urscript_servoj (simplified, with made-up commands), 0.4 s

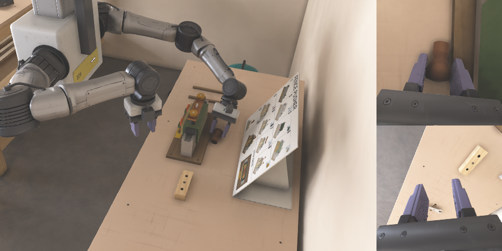R joints 135 62 -123 119 -69 88 100, 420 -319 247, 0 0 -100, 76 65 0, 40. L joints 82 16 -99 62 126 -60 117, 613 -10 30, -17 -61 -78, -98 14 11, 38. Torso joints 318. Base. Camera 715 -1164 989, -15 76 -63, 97 24 6
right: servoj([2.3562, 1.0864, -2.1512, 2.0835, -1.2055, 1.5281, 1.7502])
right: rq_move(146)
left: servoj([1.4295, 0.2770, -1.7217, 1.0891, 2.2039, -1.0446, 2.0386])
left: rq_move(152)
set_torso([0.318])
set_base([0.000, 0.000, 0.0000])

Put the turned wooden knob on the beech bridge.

right: servoj([2.3584, 1.0845, -2.1495, 2.0799, -1.2024, 1.5308, 1.7486])
left: servoj([1.4938, 0.2761, -1.7454, 1.1069, 2.2264, -1.0815, 2.0540])
left: rq_move(255)
set_torso([0.316])
